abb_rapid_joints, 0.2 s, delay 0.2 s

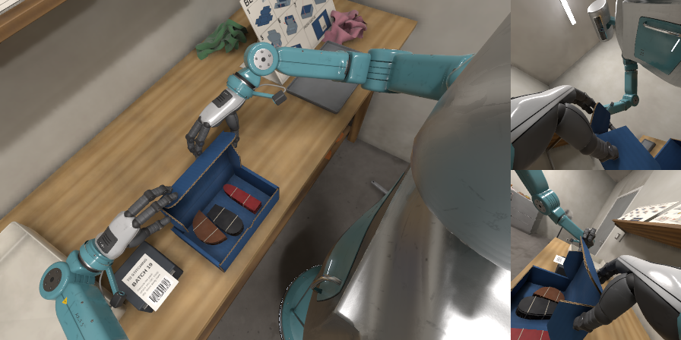R joints 47 33 -45 93 90 -58 -31, 483 -56 1058, -4 40 -91, 38 85 36, 79, tips 15 -1 125, 21 94 126, 4 93 126. L joints 48 26 -39 49 -35 96 75, 462 123 1079, -14 -90 -42, 19 39 -90, 78, tips 16 0 125, 21 -93 126, 4 -93 125. Torso joints 418. Base. Camera 145 181 1628, 34 -36 -87, -81 -58 -8
T_ROB_R: MoveAbsJ [47.5,32.5,-44.8,92.5,90.0,-57.8,-31.0], vmax, fine, tool0;
T_ROB_R: g_MoveTo 79.0;
T_ROB_R: Set_thumb [15.5,-0.7,124.7];
T_ROB_R: Set_index [20.6,93.6,125.9];
T_ROB_R: Set_middle [4.2,92.9,125.7];
T_ROB_L: MoveAbsJ [47.6,25.9,-39.5,49.1,-35.0,96.3,75.0], vmax, fine, tool0;
T_ROB_L: g_MoveTo 78.3;
T_ROB_L: Set_thumb [16.2,0.0,124.7];
T_ROB_L: Set_index [21.3,-93.4,125.6];
T_ROB_L: Set_middle [3.9,-93.2,125.0];
Set_torso [418.1];
Set_base [0.0,0.0,0.0];

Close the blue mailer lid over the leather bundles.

T_ROB_R: MoveAbsJ [47.6,32.5,-45.0,92.6,90.2,-58.3,-31.8], vmax, fine, tool0;
T_ROB_R: g_MoveTo 56.8;
T_ROB_R: Set_thumb [15.5,15.8,125.6];
T_ROB_R: Set_index [20.5,83.1,126.9];
T_ROB_R: Set_middle [4.2,87.4,125.5];
T_ROB_L: MoveAbsJ [47.7,26.7,-40.3,51.6,-36.4,95.4,75.1], vmax, fine, tool0;
T_ROB_L: g_MoveTo 77.2;
T_ROB_L: Set_thumb [13.1,-1.3,124.9];
T_ROB_L: Set_index [21.3,-93.6,125.6];
T_ROB_L: Set_middle [3.9,-92.9,125.0];
Set_base [-0.1,0.0,0.0];
